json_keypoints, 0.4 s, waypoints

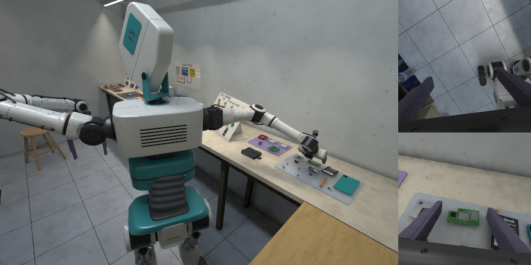R -19 -882 850, 30 -71 -64, -92 -39 0, 90. L 289 328 915, 0 0 -100, 0 -100 0, 128. Base. Camera -692 97 1446, 85 -31 -42, -33 -94 2
{"right": {"points": [-54.6, -797.2, 926.4, 31.8, -861.0, 849.7, -69.5, -903.9, 850.1]}, "left": {"points": [289.0, 328.2, 1034.7, 289.2, 254.2, 914.7, 289.0, 402.2, 914.7]}, "base": [0.0, 0.0, 0.000]}

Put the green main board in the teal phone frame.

{"right": {"points": [-55.0, -804.6, 908.5, 31.2, -867.1, 831.2, -67.7, -910.1, 831.0]}, "left": {"points": [288.9, 328.3, 1034.5, 289.0, 254.2, 914.6, 288.9, 402.2, 914.5]}}
